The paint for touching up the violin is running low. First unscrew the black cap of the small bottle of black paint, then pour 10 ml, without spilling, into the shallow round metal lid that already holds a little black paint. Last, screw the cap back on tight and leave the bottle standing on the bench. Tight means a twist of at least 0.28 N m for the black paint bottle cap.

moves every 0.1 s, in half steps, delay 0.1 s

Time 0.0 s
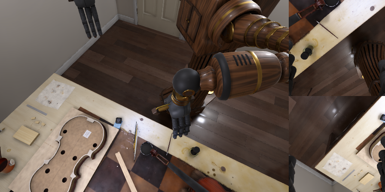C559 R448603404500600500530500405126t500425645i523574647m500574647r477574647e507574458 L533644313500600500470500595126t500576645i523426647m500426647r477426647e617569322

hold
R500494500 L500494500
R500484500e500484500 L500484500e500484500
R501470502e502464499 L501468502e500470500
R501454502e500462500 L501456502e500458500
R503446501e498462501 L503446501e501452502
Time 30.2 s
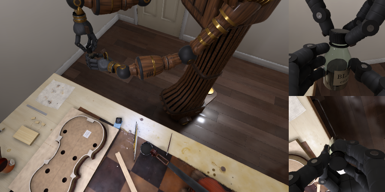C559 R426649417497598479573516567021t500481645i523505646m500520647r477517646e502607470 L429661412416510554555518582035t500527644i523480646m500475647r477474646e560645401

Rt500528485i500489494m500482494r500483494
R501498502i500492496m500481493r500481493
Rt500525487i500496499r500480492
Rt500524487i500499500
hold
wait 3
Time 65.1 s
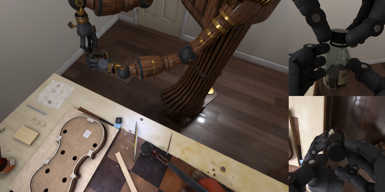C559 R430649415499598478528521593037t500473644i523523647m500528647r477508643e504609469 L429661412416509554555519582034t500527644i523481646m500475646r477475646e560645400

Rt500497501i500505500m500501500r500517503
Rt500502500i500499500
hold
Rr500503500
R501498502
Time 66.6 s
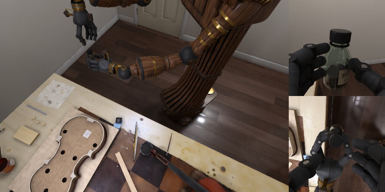C559 R430635418499598478528521594046t500467645i523531647m500531647r477531647e502606469 L430662409415510551552518583034t500527644i523481646m500475646r477475646e562646400

L568514432502472499500
L578514424502470499500
L583510425502470499500
L585510424499470498500
L588512423499472498500
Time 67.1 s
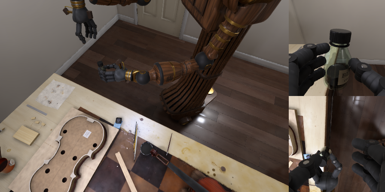C559 R430633418499598478528521593046t500467645i523531647m500531647r477531647e502605469 L450666390405511528530516594034t500527644i523481646m500475646r477475646e584654399

L588512423501472497500
L590514422501470497500
L590514420499468498500
L588516421498468501500
L586516422498468501500
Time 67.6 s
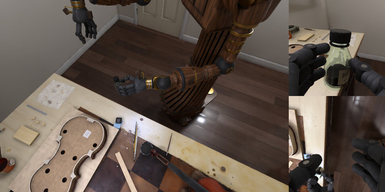C559 R430633418499598478528521594046t500467645i523531647m500531647r477531647e502605469 L474670368401514501503516599034t500527644i523481646m500475646r477475646e611656393

L581514427499470503500
L564508444499478504500
L548508459499484503500
L538506467499486503500
L536506469499486503500
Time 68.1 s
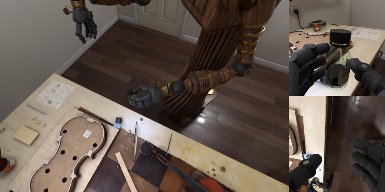C559 R430633418499598478528521594046t500467645i523531647m500531647r477531647e502605469 L492673352403512481483516597034t500527644i523481646m500475646r477475646e629652385

L548508461499482503500
L572510443498476507500
L587508432499474509500
L593508430497474511500
L595512429497474511500
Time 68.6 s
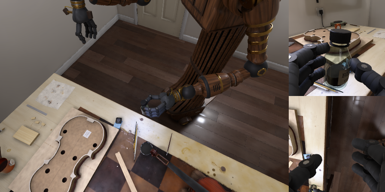C559 R430633418499598478528521594046t500467645i523531647m500531647r477531647e502605469 L509675337408506462464516592034t500527644i523481646m500475646r477475646e641646380

L595514429497474511500
L593514432498474513500
L595516431498476513500
L595520431498478513500
L595524431499478511500
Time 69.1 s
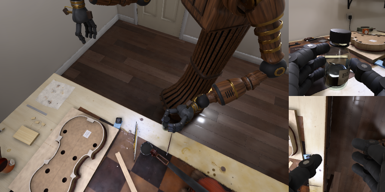C559 R430633419499598478529521593046t500467645i523531647m500531647r477531647e502605469 L535679317418496443443512581034t500527644i523481646m500475646r477475646e652636371

R502498499 L593532432503476510500
R499500498 L589540431504476507500
L583550433506478506500t500471489i500517494
L579564439510478505500
L564570452511480503500
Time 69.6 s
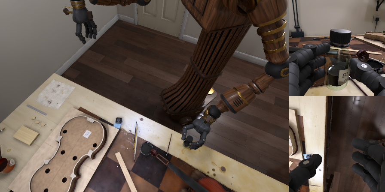C559 R430633418499598478528521594046t500467645i523531647m500531647r477531647e502605469 L560690298431492428428504569034t500527644i523481646m500476646r477475646e655633368

R501498502 L541566472511486501500
R499498504 L519552487508492499500t500469487i500515495m500517495r500515496
R499500503 L506530498506496498500
L500512500
hold
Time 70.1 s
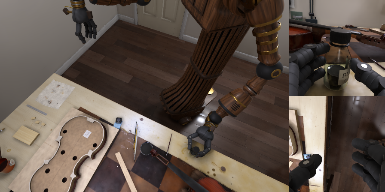C559 R430633418499598478528521594046t500467645i523531647m500531647r477531647e502605469 L568703293438498422422500562034t500527644i523480646m500475646r477475646e649638370

hold
hold
hold
hold
hold
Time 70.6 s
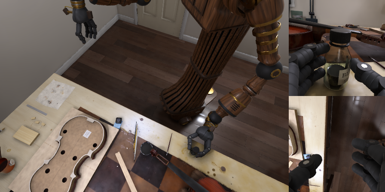C559 R430633418499598478528521594046t500467645i523531647m500531647r477531647e502605469 L568703293438498422422499562034t500527644i523480646m500475646r477475646e648638370

hold
hold
hold
hold
hold
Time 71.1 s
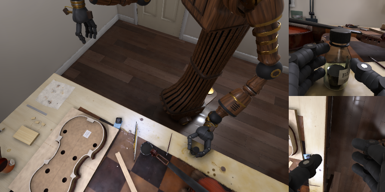C559 R430633418499598478528521593046t500467645i523531647m500531647r477531647e502605469 L568703293438498422422499562034t500527644i523480646m500475646r477475646e648638370

hold
hold
hold
hold
hold
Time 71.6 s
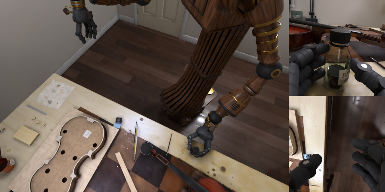C559 R430633419499598478528521593046t500467645i523531647m500531647r477531647e502605469 L568703293438498422422499562034t500527644i523480646m500475646r477475646e648638370

hold
hold
hold
hold
hold
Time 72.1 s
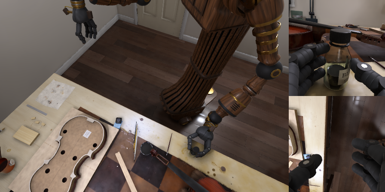C559 R430633419499598478528521593046t500467645i523531647m500531647r477531647e502605469 L568703293438498422422499562034t500527644i523480646m500475646r477475646e648638370

hold
hold
hold
hold
hold
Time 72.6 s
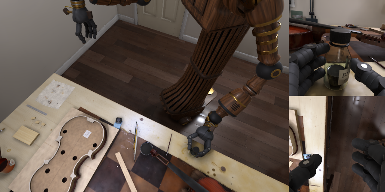C559 R430633419499598478528521593046t500467645i523531647m500531647r477531647e502605469 L568703293438498422422499562034t500527644i523480646m500475646r477475646e648638370

hold
hold
hold
hold
hold
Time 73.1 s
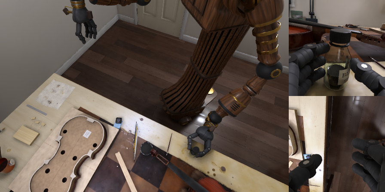C559 R430633419499598478528521593046t500467645i523531647m500531647r477531647e502605469 L568703293438498422422499562034t500527644i523480646m500475646r477475646e648638370

hold
hold
hold
hold
hold
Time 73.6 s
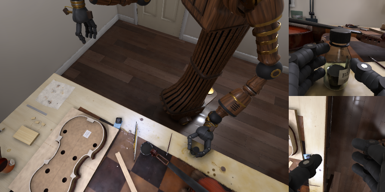C559 R430633419499598478528521593046t500467645i523531647m500531647r477531647e502605469 L568703293438498422422499562034t500527644i523480646m500475646r477475646e648638370

hold
hold
hold
hold
Lt500473490i500514496m500515496r500513497
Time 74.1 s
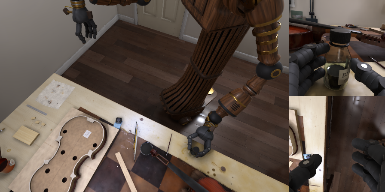C559 R430633419499598478528521593046t500467645i523531647m500531647r477531647e502605469 L568703293438498422422499562034t500527644i523480646m500475646r477475646e648638370

Lt500488497i500506499m500506499r500506499
Lt500501500i500499500m500499500r500499500
Lt500502500i500498500m500498500r500498500
Lt500503500i500497500m500497500r500497500
Lt500503500i500496500m500497500r500496500
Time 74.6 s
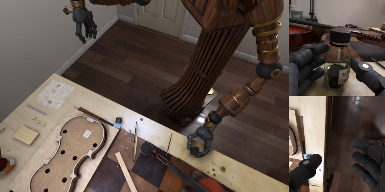C559 R430633419499598478528521593046t500467645i523531647m500531647r477531647e502605469 L568703293438498422422499562039t500530645i523478646m500473647r477473646e648638370

Lt500511500i500486500m500490500r500490500
Lt500518500i500478500m500482500r500483500
Lt500520500i500476500m500480500r500481500
Lt500514500r500486500
hold
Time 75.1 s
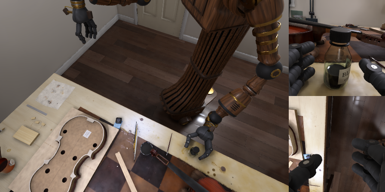C559 R430633418499598478528521594046t500467645i523531647m500531647r477531647e502605469 L568703293438498422422500562075t500547645i523455647m500454647r477455647e648638370

hold
hold
hold
hold
hold
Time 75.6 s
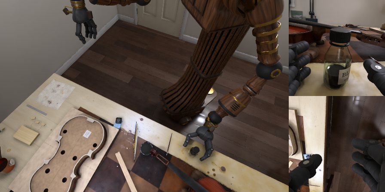C559 R430633418499598478528521594046t500467645i523531647m500531647r477531647e502605469 L568703293438498422422500562084t500552645i523450647m500450647r477450647e648638370

hold
L501498502
hold
hold
hold
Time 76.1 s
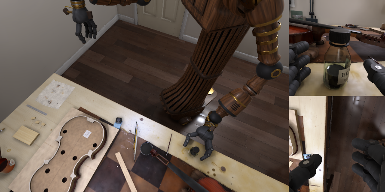C559 R430633418499598478528521594046t500467645i523531647m500531647r477531647e502605469 L568703293438498422422500562084t500552645i523450647m500450647r477450647e649638370

L506498506
L513498513
L521496527
L532490540
L542480552
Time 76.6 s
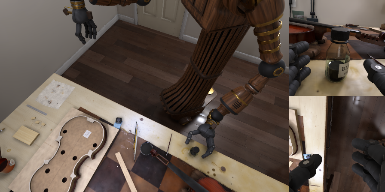C559 R430633418499598478528521594046t500467645i523531647m500531647r477531647e502605469 L572703297438498421421499562084t500552645i523450647m500450647r477450647e652637372

L544474557
L538470553
L533470544
L524476530
L517484520
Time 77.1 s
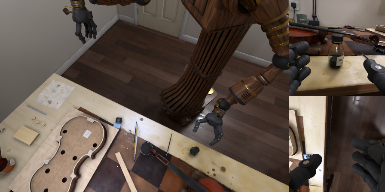C559 R430633419499598478529521593046t500467645i523531647m500531647r477531647e502605469 L582696311438499422422500562084t500552645i523450647m500450647r477450647e665629377

R503498497 L509490510
hold
hold
hold
R501500502
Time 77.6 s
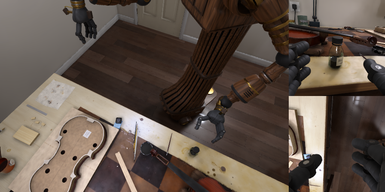C559 R430633418499598478528521593046t500467645i523531647m500531647r477531647e502605469 L583694312438498422422500562084t500552645i523450647m500450647r477450647e667626378

hold
L502500499
hold
hold
L500500500
